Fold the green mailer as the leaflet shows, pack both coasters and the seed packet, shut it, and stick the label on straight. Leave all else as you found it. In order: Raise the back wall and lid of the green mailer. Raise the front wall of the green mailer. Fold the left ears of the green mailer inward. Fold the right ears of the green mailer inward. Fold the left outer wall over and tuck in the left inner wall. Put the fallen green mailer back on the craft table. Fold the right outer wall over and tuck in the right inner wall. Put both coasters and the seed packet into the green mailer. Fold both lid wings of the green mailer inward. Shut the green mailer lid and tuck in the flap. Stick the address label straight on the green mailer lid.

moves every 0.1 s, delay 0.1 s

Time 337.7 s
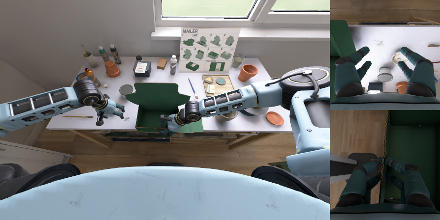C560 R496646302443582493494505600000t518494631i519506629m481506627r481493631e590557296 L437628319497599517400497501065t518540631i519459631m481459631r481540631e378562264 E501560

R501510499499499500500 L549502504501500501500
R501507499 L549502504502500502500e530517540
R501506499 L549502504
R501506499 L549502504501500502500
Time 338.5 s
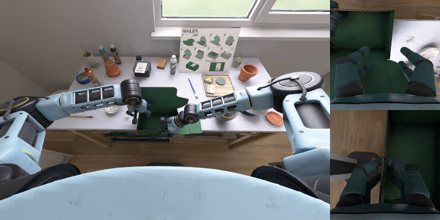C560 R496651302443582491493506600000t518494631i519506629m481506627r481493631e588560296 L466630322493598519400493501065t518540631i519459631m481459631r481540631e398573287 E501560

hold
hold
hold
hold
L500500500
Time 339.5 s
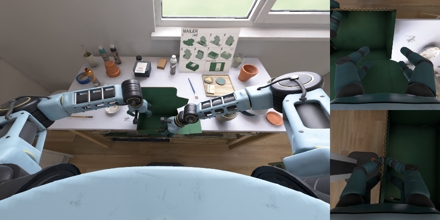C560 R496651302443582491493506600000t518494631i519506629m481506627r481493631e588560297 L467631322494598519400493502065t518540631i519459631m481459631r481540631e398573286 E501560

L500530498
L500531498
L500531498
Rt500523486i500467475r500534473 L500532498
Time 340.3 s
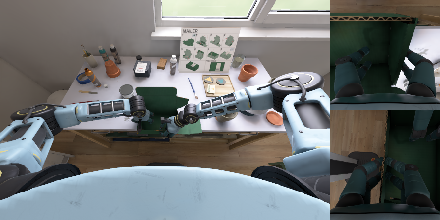C560 R496651302443582491493506600000t518494631i519507630m481506628r481493631e588560297 L466654321493598518400493501065t518540631i519459631m481459631r481540631e401581284 E501560

Rt500497500i500503500m500503500r500497500 L501511499
Rt500495500i500504500m500504500r500495500 L500509499
Rt500481500i500518500m500520502r500482499 L500508499
Rt500478500i500523501m500526503r500478500
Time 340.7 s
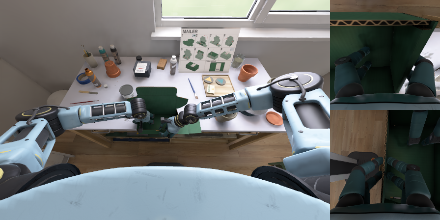C560 R496651302443582491493506600011t518486631i519513630m481513628r481486631e588561297 L467656322495598519400494501063t518540631i519461630m481459631r481540631e401582285 E501560

Rt500483500i500517501m500519502r500483500
R501498500m500508501 Li500497502
R508489501 L498506498501500502500i500496502
R515478502
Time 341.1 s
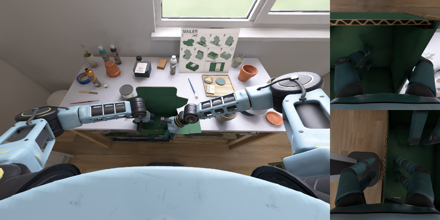C560 R497650302443582491493506600044t518470631i519530631m481530631r481470631e589560297 L467657322496598518400496501063t518540631i519462630m481459631r481540631e401582284 E501560

R520470503 Li500495502
R521468502
R522468502 Li500495502
R520470502
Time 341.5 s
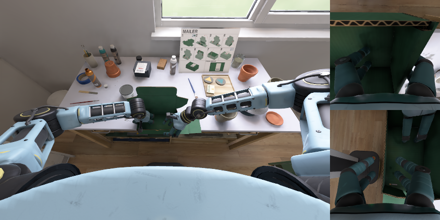C560 R505639303443582492494505600044t518469631i519530631m481530631r481470631e599553292 L467656322496598519400496501063t518540631i519461630m481459631r481540631e401582284 E501560

R514479501
Li500494502
hold
Li500493502
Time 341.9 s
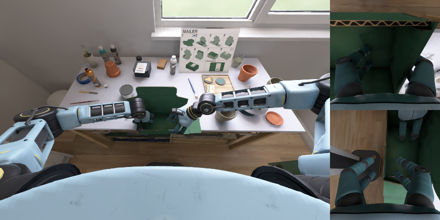C560 R508634304443582492494506600044t518469631i519530631m481530631r481470631e603551289 L467656322496598519400496501063t518540631i519461631m481459631r481540631e401582284 E501560

hold
hold
Li500493502
R500500501 Li500492501
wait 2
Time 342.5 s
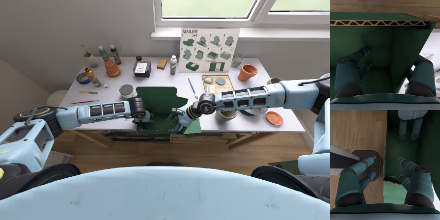C560 R508634304443582491493506600044t518469631i519530631m481530631r481470631e603551289 L467656322496598519400496501063t518540631i519461632m481459631r481540631e401582284 E501560

hold
R498494503508501500500 Li500491501
R495487507515502501500e505494497
R493482509520502502500e506497495
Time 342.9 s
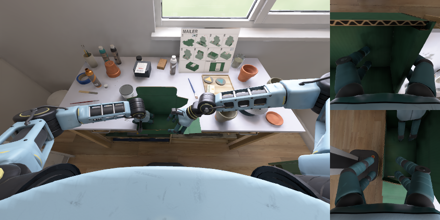C560 R508632305443582499494498600044t518469631i519530631m481530631r481470631e603549288 L467656322496598519400496501064t518540631i519461631m481459631r481540631e401582284 E501560

R492481511521502502500 Li500491500
R491481516522502502500
R490482522522501502500 Li500491500
R490483529522501501500
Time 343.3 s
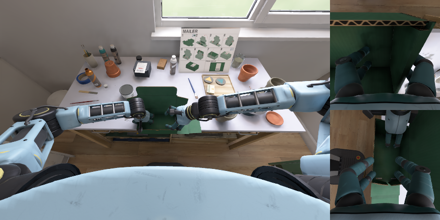C560 R504625311442578521497471596044t518469631i519530631m481530631r481470631e605551287 L467656322496598519400496501064t518540631i519460631m481459631r481540631e401582284 E501560

R491485533520501501500 Li500491501
R494490529514501500500 Li500490501
R498495522507500500500
R500499517
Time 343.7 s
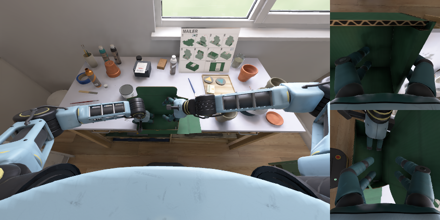C560 R502621322442573536497454589044t518469631i519530631m481530631r481470631e604553288 L467656322496598519400496501064t518540631i519460631m481459631r481540631e401582284 E501560

R501500515
R501500515
R501500512m500501500
R505499495497500500500
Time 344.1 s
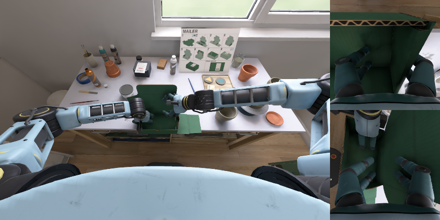C560 R502621327441573536497454589044t518469631i519530631m481530631r481470631e602552289 L467656322496598519400496501064t518540631i519460631m481459631r481540631e401582284 E501560

R511498477494500500500e511492491 Li500490501
R515497464492500500500e517492486
R515498462492500500500e518495484
R509498473e511497489
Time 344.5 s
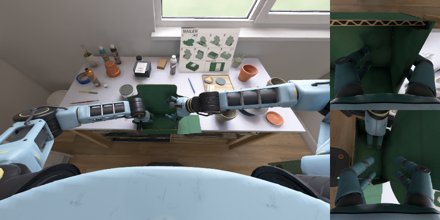C560 R506620317441575530497461592044t518469631i519530631m481531631r481470631e607550284 L467656322496598519400496501064t518540631i519460631m481459631r481540631e401582284 E501560

R504500487497500500500
Li500489501
hold
R500500499
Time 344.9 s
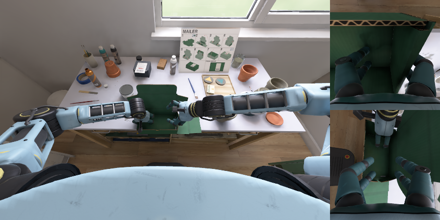C560 R507620314441576528497463593044t518469631i519530631m481531631r481470631e609549283 L467656322496598519400496501064t518540631i519460631m481459631r481540631e401582284 E501560

R500500497498501501500t500494500i500507500m500506500r500494500
R497501490491505506500t500490500i500511500m500510500r500490500
R494502482483509511500
R491503475477512514500i500506500
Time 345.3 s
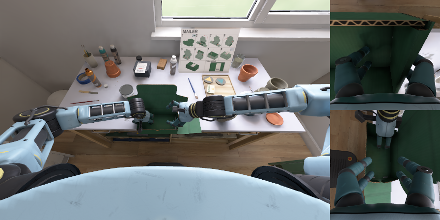C560 R506621311438575524504473596061t518461631i519538631m481538631r481462631e609551282 L467656322496598519400496501064t518540631i519460631m481459631r481540631e401582284 E501560

R491503474475513515500
R491502475474514515500
R491500478474514515500
R492499480474514515500 Li500489501
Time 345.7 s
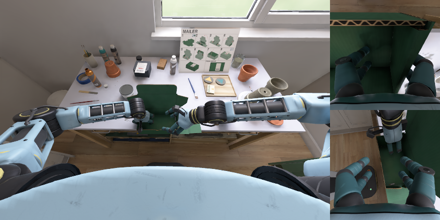C560 R503621302428568513524507597065t518460631i519540631m481540631r481460631e612556279 L467656322496598519400496501064t518540631i519460631m481459631r481540631e401582284 E501560

R492498482475514515500
R492497483475515514500e504509493
R493496485474515514500 Li500488500
R494495487474515513500
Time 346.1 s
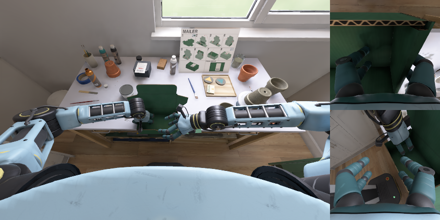C560 R499620295418557507536542583065t518460631i519540631m481540631r481460631e613559276 L467656322496598519400496501064t518540631i519460631m481459631r481540631e401582284 E501560

R495495490474515513500
R495495491475515513500
R495495492475515513500
R497495494475515512500
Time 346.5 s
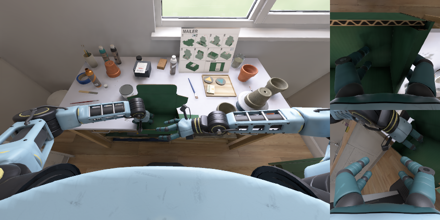C560 R498618292411545507541571557065t518460631i519540631m481540631r481460631e615562273 L466656322496598519400496501065t518540631i519460631m481459631r481540631e401582284 E501560

R498495496474516512500e506512487
R499495498474516512500e508520479
R500495499474516512500e507525474
R502496501475516512500
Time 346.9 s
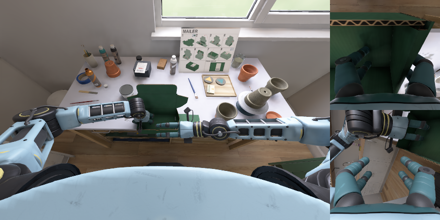C560 R497615291407535512537590522065t518460631i519540631m481540631r481460631e617568267 L466656322496598519400496501065t518540631i519460631m481459631r481540631e401582284 E501560

R504497503475517512500
R505498504476517512500
R506499505476517512500
R506501505475518512500
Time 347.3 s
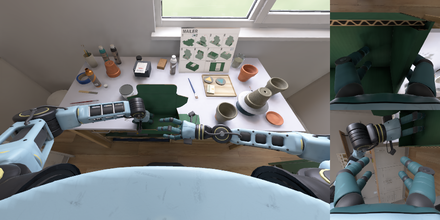C560 R499614293406526522523596486065t518459631i519540631m481540631r481460631e618576256 L466656322496598519400496501065t518540631i519460631m481459631r481540631e401582284 E501560

R508502506475519512500
R510504507475519512500
R512505508476519511500
R513506508476519511500 Li500488500
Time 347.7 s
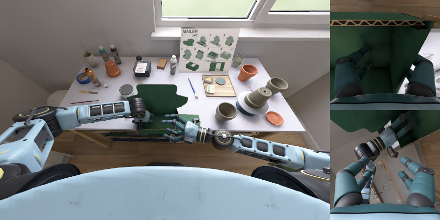C560 R502615296409522536502588453065t518459631i519540631m481540631r481460631e618581246 L466656322496598519400496501065t518540631i519460631m481459631r481540631e401582284 E501560

R514507507477519511500
R516509507477520511500
R518512507477520511500e495509467
R519513507477521511500e494508468
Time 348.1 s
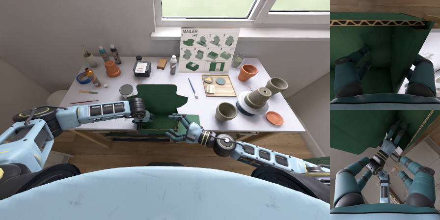C560 R508618299417523551477569432065t518459631i519540631m481540631r481460631e618584236 L466656322496598519400496501065t518540631i519460631m481459631r481540631e401582284 E501560

R520514506478521511500e494506470
R522515504478522511500e494504471
R524517503479522510500
R526519502479523510500
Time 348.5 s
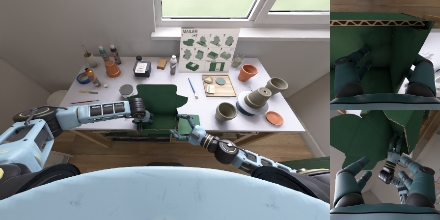C560 R516624301429528564450544425065t518459631i519540631m481540631r481460631e616585225 L466656322496598519400496501065t518540631i519460631m481459631r481540631e401582284 E501560

R526520501479523510500
R528521498479524509500
R530522495480525508500
R532523494481526508500e493496475
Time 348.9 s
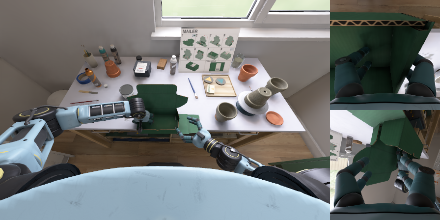C560 R527632301445539574425518436065t518459631i519540631m481540631r481460631e613584216 L466656322496598519400496501065t518540631i519460631m481459631r481540631e401582284 E501560

R533523493481526508500e492496477
R534523489482527507500e491495475
R536524485483527506500
R537524482483528505500
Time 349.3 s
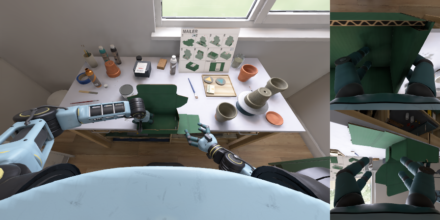C560 R540641298466553578408497462065t518459631i519540631m481540631r481460631e610582207 L466656322496598519400496501065t518540631i519460631m481459631r481540631e401582285 E501560

R536525482485527504500
R529531486493522501500
R520538490502515498500
R514542493507511495500
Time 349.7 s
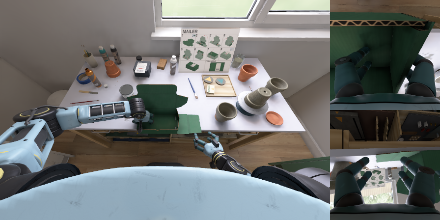C560 R552652292487560579401492489065t518459631i519540631m481540631r481460631e601584196 L466656322496598519400496501065t518540631i519460631m481459631r481540631e401582285 E501560

R511543495509509494500e427525466
R507544502511508494500e427529481
R502542508511506496500e457531505
R498529509508503498500e486523514
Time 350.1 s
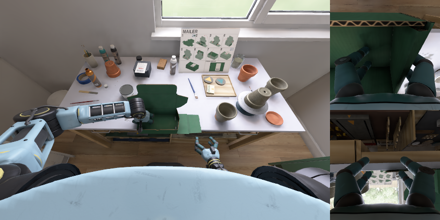C560 R556668293499550587400499500065t518459631i519540631m481540631r481460631e579594189 L467656323496598519400496501065t518540631i519459631m481459631r481540631e401582285 E501560

R498513506
hold
hold
hold
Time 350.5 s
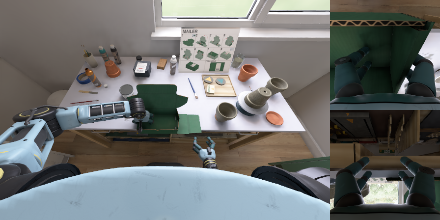C560 R556670294500547588400500500065t518459631i519540631m481540631r481460631e578596191 L466656322496598519400496501065t518540631i519459631m481459631r481540631e401582285 E501560

R500499508
R501499515
R502498520 Li500489501
R502496520500500501500
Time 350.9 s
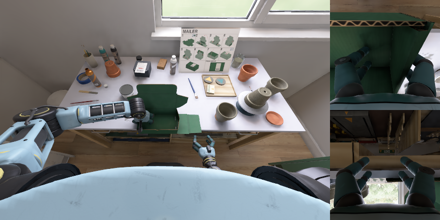C560 R556670298500547588400500500065t518459631i519540631m481540631r481460631e576598192 L467656322496598519400496501065t518540631i519459631m481459631r481540631e401582285 E501560

R502484515498500508500
R501471511496500517500
R496464507494499523500
R490466506491497525500 L501507499
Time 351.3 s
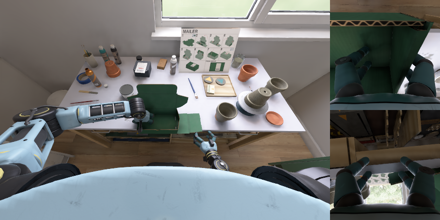C560 R556662303492549587401484501065t518459631i519540631m481541631r481460631e583596193 L467656323496598519400496501066t518540631i519458631m481459631r481540631e401582285 E501560

R486471506489496526500
R484474507488495527500
R482478507487494527500
R480479508488493527500 Li500491501
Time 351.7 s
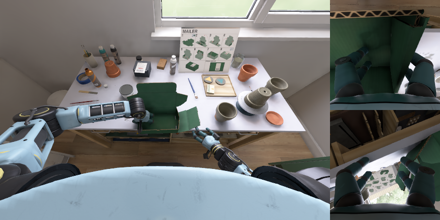C560 R549652305470555578412452500065t518459631i519540631m481540631r481460631e606588206 L466656323496598519400496501068t518540631i519457631m481459631r481540631e400582285 E501560

R480479510487491523500m500501501 Li500493501
R479477512487490518500m500502501 Li500495501
R479475514486488511500 Li500496500
R478475515486488506500m500502500 Li500497500
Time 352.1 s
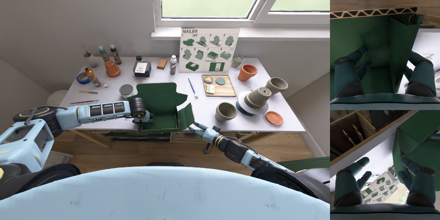C560 R540644308448556564426433499064t518459631i519540631m481540632r481460631e619579226 L466656323496598519400496501069t518540631i519455632m481459631r481540631e400582285 E501560

R479475516487489501500 Li500498500
R477477517488491497500 Li500500501
R472479516490492493500 Li500502501
R467482514491492491500m500503500 Li500503501
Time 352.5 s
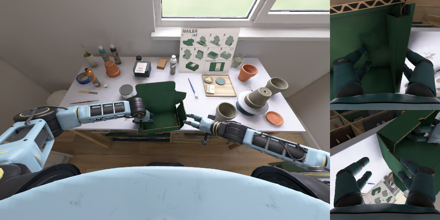C560 R532636313443566549425434501065t518459631i519541631m481538631r481460631e621575243 L467656323496598519400496500071t518540631i519453631m481459631r481540631e400582284 E501560

R463489510494494492500m500505500 Li500504501
R461497507497497493500t500501500m500501500r500501500 Li500506501
R467505504499499495500i500498500m500505500 Li500507501
R476510502500500496500t500502500i500498499m500506500r500502500 Li500507501
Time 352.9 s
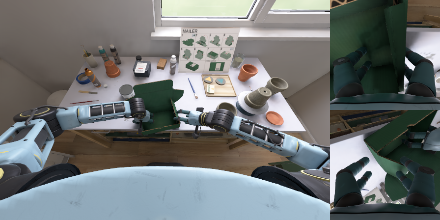C560 R519634316447573542419441500062t518460631i519538631m481532631r481460631e613587252 L466656322496598519400496500068t518540631i519456631m481459631r481541631e400582284 E501560

R483513501
R486515500500501498500m500509501 Li500506502
R490512501499501498500i500502500m500511501 Li500507502
Rm500511501 Lr500496500
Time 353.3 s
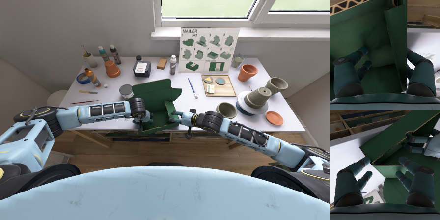C560 R515638316449574544418443499059t518461631i519537631m481534630r481461631e608592254 L467656323496598519400496500067t518540631i519457631m481459631r481544631e400582285 E501560

Lr500495500
R497502502i500503500m500511502 Li500507502r500494500
Rm500512502 Li500508501r500493499
R498502502498499500500t500501500r500501500 Lr500492499
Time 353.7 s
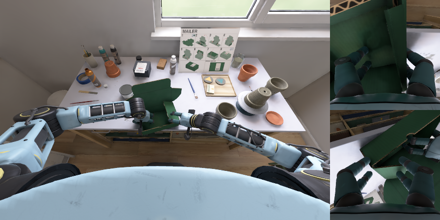C560 R514639316449574544418443499059t518461631i519537631m481535631r481461631e608593254 L466656323496598519400496500066t518540631i519458631m481459631r481544631e400582285 E501560

R501501503493491500500m500512501 Li500508501
R504500504487482501500i500501500m500506501 Lr500491500
R508498506483476502500t500501500m500501500r500501500 Li500509501r500491500
R510497506481474502500t500502500i500499500m500498500r500502500 Lr500490500
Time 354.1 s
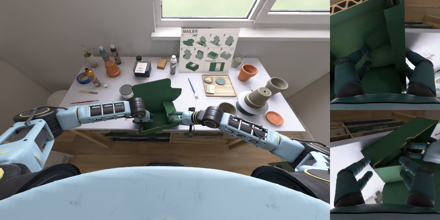C560 R516639316442577524419442491060t518462631i519538631m481544632r481462631e610588260 L467656322497598519400497500067t518540631i519457631m481459631r481543631e401582284 E501560

R510496505481473503500m500497500 Li500510501
R508496504482474503500i500498500m500496500 Li500511501r500490500
R504496508488482504500m500496500 Lr500489500
R499498512494491503500m500496500 Li500512501
